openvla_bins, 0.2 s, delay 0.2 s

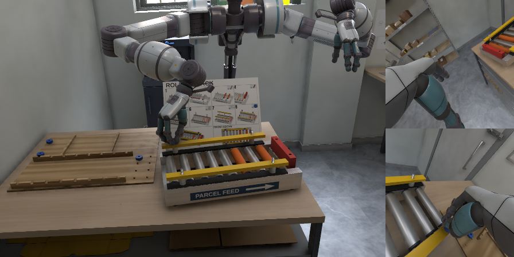R -69 37 1188, 3 93 37, -78 25 -57, 0, tips 39 61 146, 33 74 153, 9 75 154. L 616 -269 1317, 5 91 42, -4 -42 91, 119, tips 21 14 152, 30 -130 154, 6 -130 154. Base. Camera 1512, -5 -91 -42

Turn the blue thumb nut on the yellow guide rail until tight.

128 128 128 128 128 128 100 119 121 128 128 128 128 128 128 128 128 128 128 128 128 128 255 128 128 128 128 128 128 128 128 128 128 128 128
